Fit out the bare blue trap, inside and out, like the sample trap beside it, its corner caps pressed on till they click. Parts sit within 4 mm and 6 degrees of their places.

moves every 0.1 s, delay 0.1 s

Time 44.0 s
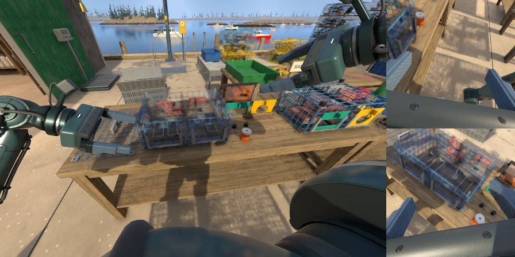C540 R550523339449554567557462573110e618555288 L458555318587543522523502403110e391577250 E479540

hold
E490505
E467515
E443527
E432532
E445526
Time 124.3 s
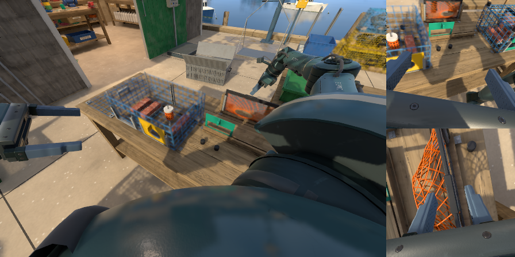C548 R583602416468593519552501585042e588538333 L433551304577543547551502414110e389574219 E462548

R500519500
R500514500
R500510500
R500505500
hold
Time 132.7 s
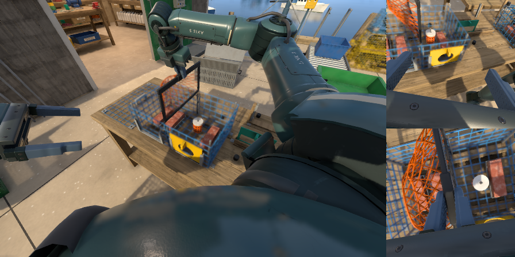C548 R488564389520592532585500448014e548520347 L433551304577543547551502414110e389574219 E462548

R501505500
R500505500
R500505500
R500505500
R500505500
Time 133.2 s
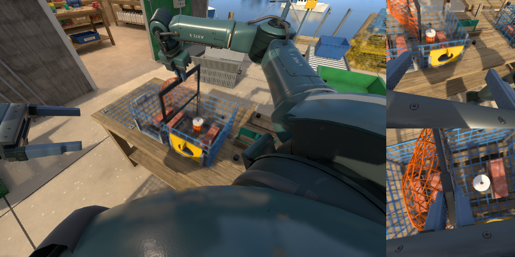C548 R488568389520592533585500448014e548521347 L433551304577543547551502414110e389574219 E462548

R500505500
R500504500
hold
hold
R500512499
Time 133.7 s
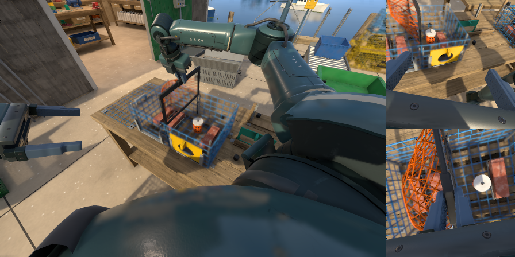C548 R488570389520592532585500448014e548522347 L433551304577543547551502414110e389574219 E462548

R500525500
R500531501
R500531500
R500532499
R500532500
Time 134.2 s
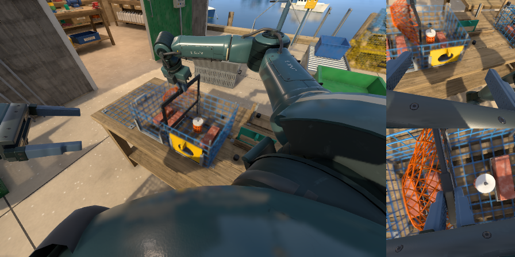C548 R488582389520592532585500448014e548527348 L433551304577543547551502414110e389574219 E462548

R499532500
R499532500e495510501
R500532500
R500530500
R500524499
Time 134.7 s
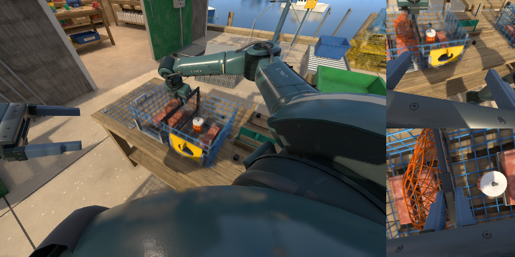C548 R488600389520592532585500448014e547534348 L433551304577543547551502414110e389574219 E462548

R500517499
R500508500
R500502500
hold
hold
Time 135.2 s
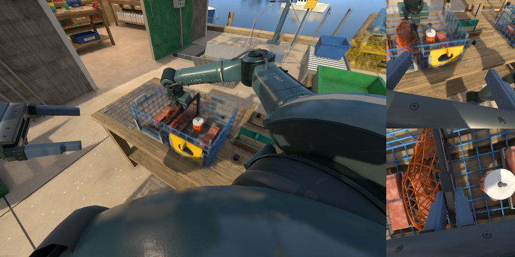C548 R488608388520592532585500448014e546537348 L433551304577543547551502414110e389574219 E462548

R500499500500500500519
hold
R500500500
hold
hold
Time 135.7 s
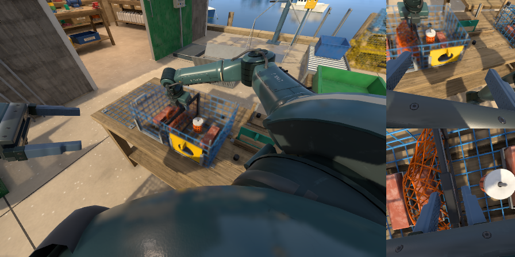C548 R488608388520592532585500448033e546537348 L433551304577543547551502414110e389574219 E462548

hold
R500488500
R501477499
R507474496
R516479493
R531484487499500501500
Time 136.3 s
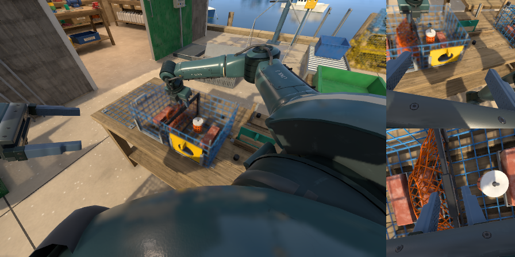C548 R489600388520592532585500448033e549534348 L433551304577543547551502414110e389574219 E462548

R545488480498500501504
R554493476
R557496474498500501500e558497478
R558498474e559498472
R558499474498500500500
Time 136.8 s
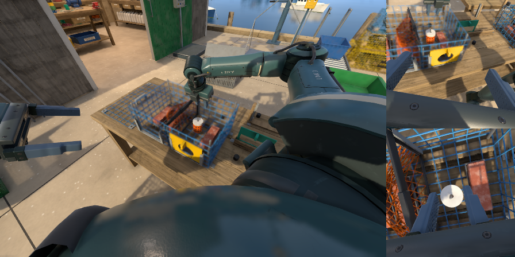C548 R513595377518594530585500448037e575532340 L433551304577543547551502414110e389574219 E462548

R558500474498500500500
R558501474498500501500
R558504473498500501500
R558506473498500500500e540506441
R557510474498500500500e535506439
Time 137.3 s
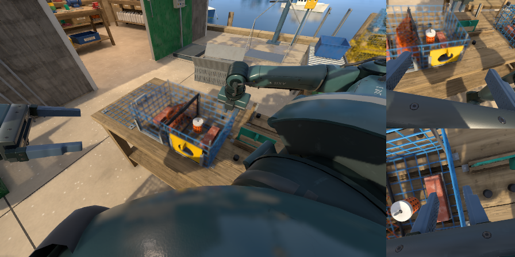C548 R545595363516595528586501448037e604533317 L433552304577543547551502414110e389574219 E462548

R555514476498500501500e527504438
R548521479
R536526484499500500500
R522525490
R511520495
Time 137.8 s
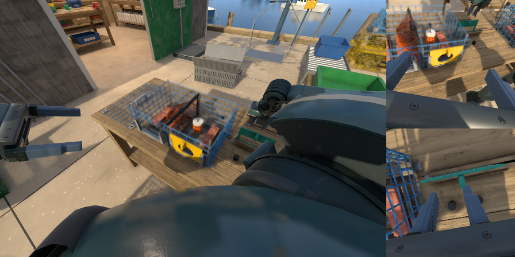C548 R572605351515596525586500449037e617534288 L433552304577543547551502414110e389574219 E462548

R504511498
hold
hold
R501508501
R502517502500501500500
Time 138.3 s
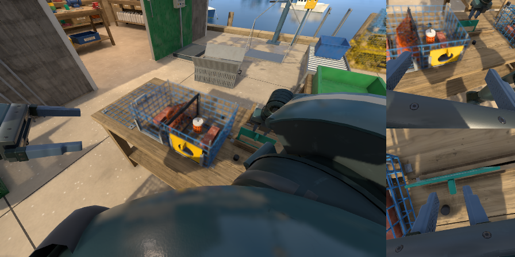C548 R575610349515596525586500449037e618533286 L433552304577543547551502414110e389574219 E462548

R503522503
R503522503500501500500e497503510
R502520502e498504508
R500516501e498502508
R500512500e497503507
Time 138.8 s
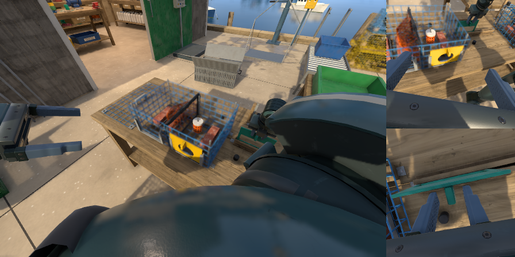C548 R576621350516596525585500447037e617534291 L433551304577543547551502414110e389574219 E462548

R500509500
R500504500
hold
R500500500
R500500500500500500464
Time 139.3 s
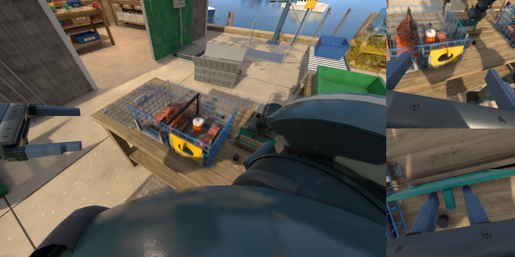C548 R576625350515596525585500447037e616534293 L433551304577543547551502414110e389574219 E462548

hold
hold
hold
hold
hold
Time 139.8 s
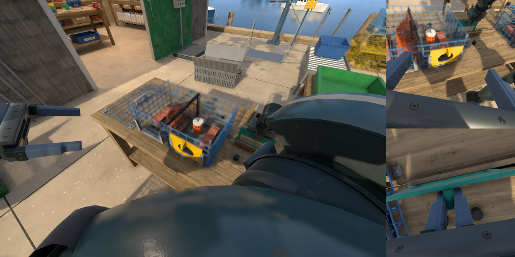C548 R576625350515596525585500447012e616534293 L433551304577543547551502414110e389574219 E462548

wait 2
R500488500
R500474500
R500460500
R499450500e505498480
R498445500e503501484
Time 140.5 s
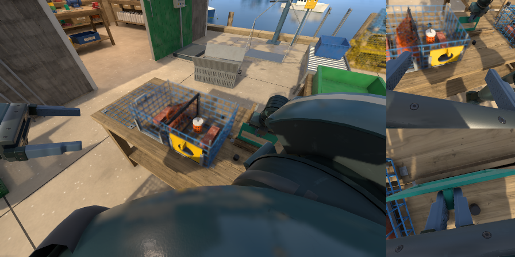C548 R576614350515596525585500447012e617533288 L433551304577543547551502414110e389574219 E462548

R496443501e502503490
R491443502
R485445502
R476449503
R469453504e490501538
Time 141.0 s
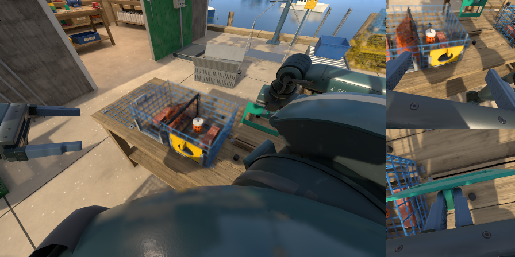C548 R572583351516596525585500447012e618533285 L433551304577543547551502414110e389574219 E462548

R460461505499500501500e483500550
R453470505e478496555
R447481505
R444489505
R443495505
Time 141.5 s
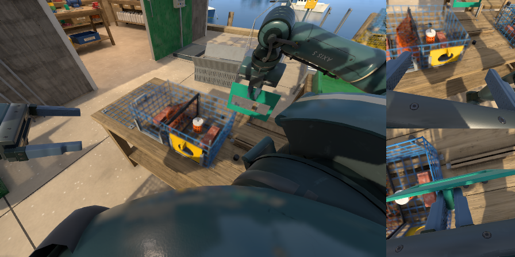C548 R550564353515596524585500447012e608532311 L433551304577543547551502414110e389574219 E462548

R442499506
R442500505
R443500505
R443500505499500501500e450492530
R442501505e448483524
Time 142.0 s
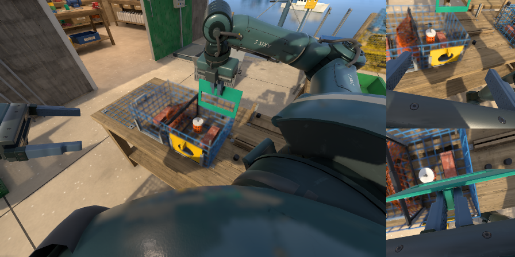C548 R518563356516596524585499447012e582529337 L433551304577543547551502414110e389574219 E462548

R442500505e448475518
R443500505e449478513
R443501505e448485509
R443502505
R443502505
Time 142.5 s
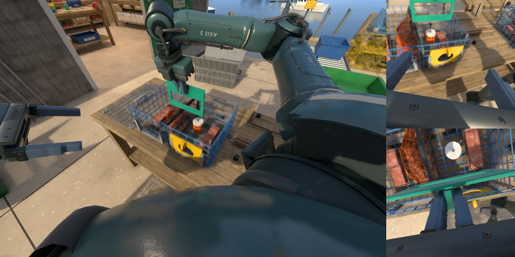C548 R486563358516596523585499447012e553519346 L433551304577543547551502414110e389574219 E462548

R443504505
R443506505500499501500
R443509506
R445512506
R449516505
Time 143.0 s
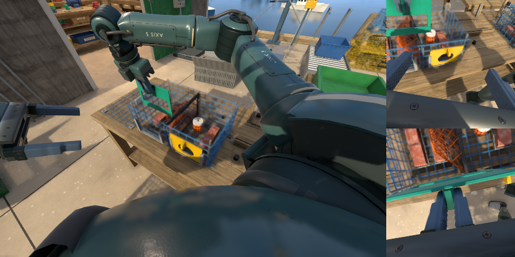C548 R455566361515596523585499447012e521519344 L433551304577543547551502414110e389574219 E462548

R462522504
R476527503
R489534503
R497539501
R501533500
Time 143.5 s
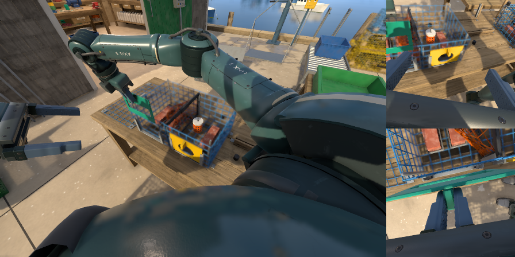C548 R437579363515596523585499447012e503526337 L433551304577543547551502414110e389574219 E462548

R501523501
R500511500
R500503500
hold
hold
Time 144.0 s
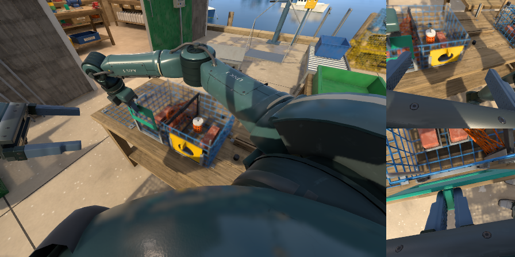C548 R437590363514596523585500448012e503531338 L433551304577543547551502414110e389574219 E462548

hold
R500500500
R501501502
R502503503
R503503504
R502503504
R502504503
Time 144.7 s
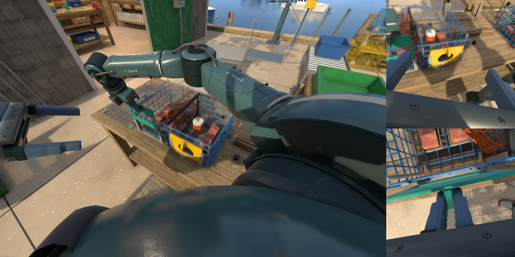C548 R438591364514596523585500448012e504531338 L433551304577543547551502414110e389574219 E462548

R501505502
R501505501
R500505500
R500506500
R500504500
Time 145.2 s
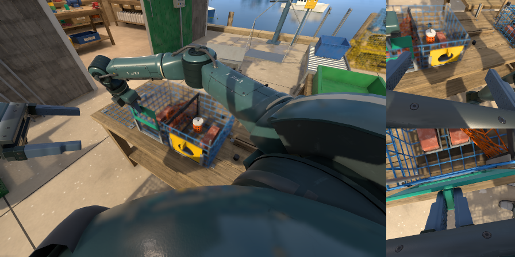C548 R438594365514596523585500448012e504533338 L433551304577543547551502414110e389574219 E462548

hold
hold
hold
R500511500
R500522500
R500528500
